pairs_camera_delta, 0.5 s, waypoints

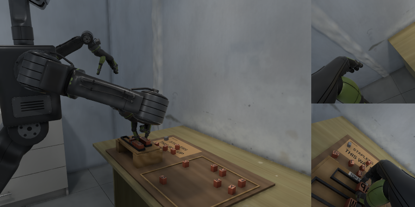R -61 153 1079, 5 96 26, 84 -18 51, 9, tips 15 31 124, 15 65 125, 7 45 63, -10 42 56, -22 41 51. L -281 -182 1423, 1 98 20, -81 13 -58, 96, tips 15 12 123, 21 -106 124, 4 -106 125, -13 -107 122, -28 -104 102. Base. Camera 462, -1 -98 -20

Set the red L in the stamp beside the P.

R: position x=+1 y=-22 z=-3 rotation rx=-0.4 ry=-0.5 rz=-0.2 grip=+8 thumb thumb_x=+0 thumb_y=-8 thumb_z=+0 index index_x=+0 index_y=+5 index_z=+0 middle middle_x=+0 middle_y=-2 middle_z=+8 ring ring_x=+0 ring_y=-2 ring_z=+6 little little_x=+0 little_y=-1 little_z=+4 | L: position x=+0 y=+0 z=+0 rotation rx=+0.0 ry=+0.0 rz=+0.1 | base forward=+0 left=+0 turn_left=+0.0
